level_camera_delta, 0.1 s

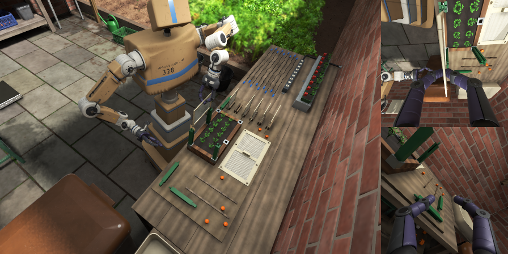R -144 928 586, 82 0 -58, -36 -78 -51, 38, tips 0 -28 146, 0 27 147. L 100 718 728, -22 94 -26, 80 3 -59, 0, tips 0 7 144, 0 -6 145. Base. Camera 1073, 3 79 61, 100 -4 0

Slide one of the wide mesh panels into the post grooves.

R500500500500500500501t500500500i500500500 L500505500t500466475i500548456 B500500500
